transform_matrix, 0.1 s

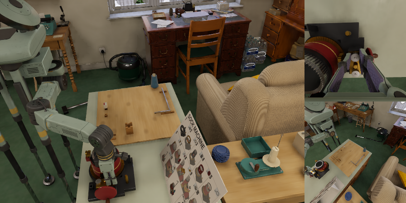R 505 -594 97, 0 1 -100, -4 -100 -1, 22. Base. Camera 617 -1242 942, 10 80 -59, 98 -17 -5
matrix: 0.999 -0.042 0.000 0.505 -0.042 -0.999 0.005 -0.594 0.000 -0.005 -1.000 0.097; gripper: 0.022
base: 0.000 0.000 0.000

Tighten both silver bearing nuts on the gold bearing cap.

matrix: 0.999 -0.041 0.000 0.504 -0.041 -0.999 0.005 -0.594 0.000 -0.005 -1.000 0.099; gripper: 0.000
